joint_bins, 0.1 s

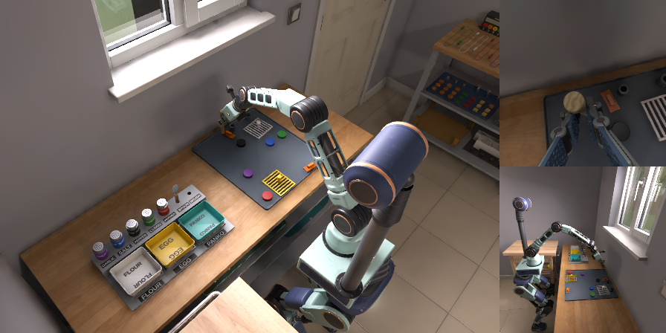R joints 7 40 -6 81 20 29 -25, 742 -115 155, 53 -1 -85, -1 -100 0, 12. Torso joints 309. Base. Camera -187 792 1364, 42 -50 -76, -74 -67 4

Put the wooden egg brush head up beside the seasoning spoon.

128 123 135 135 127 127 119 0 128 128 128 128
